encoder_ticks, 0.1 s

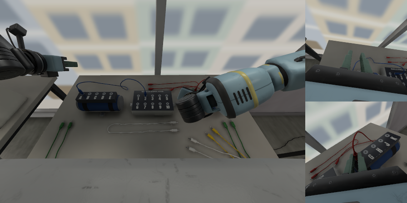R joints 129 27 -125 127 -144 103 136, 514 -204 932, 76 -42 -49, -49 -87 -1, 11. L joints 146 75 -118 124 52 -50 -121, 567 347 1048, 81 -7 -59, -9 -100 0, 25. Torso joints 408. Base. Head 0 54. Camera 186 0 1304, 59 0 -81, 0 -100 0
3518,2357,627,3496,415,3217,3593,11,3714,2900,706,3457,2645,1474,676,25,408,0,0,2048,2047,2664

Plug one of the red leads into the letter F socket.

3519,2358,628,3499,412,3220,3594,22,3713,2900,706,3458,2644,1475,677,25,408,0,0,2048,2047,2663
